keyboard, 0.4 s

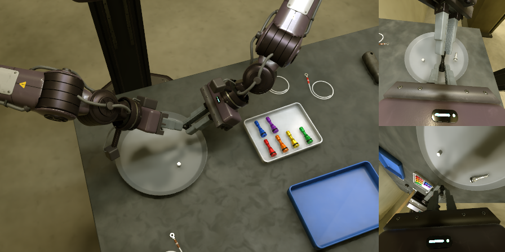R -28 727 405, 69 69 21, -67 52 53, 17. L 10 756 417, -73 64 -24, -32 0 95, 15. Base. Camera 824, 1 88 48, 100 -1 0

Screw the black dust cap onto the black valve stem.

R> k35 q35 l11 L> x15
